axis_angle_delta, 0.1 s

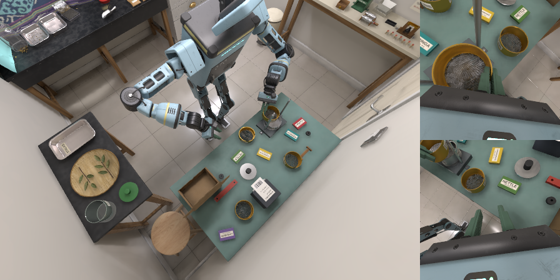R 388 -324 151, 46 45 -77, 70 -71 0, 35. L 450 4 99, 36 -53 -76, -83 -56 0, 5. Base. Camera 692 -641 1168, -29 23 -93, 67 74 -2

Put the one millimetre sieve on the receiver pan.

right position: 0.0 0.0 0.0
left position: 2.6 0.0 -0.3; rotation: 0.40 -0.85 0.33 0.2; gripper: 0.0
base: 0.0 0.0 0.0
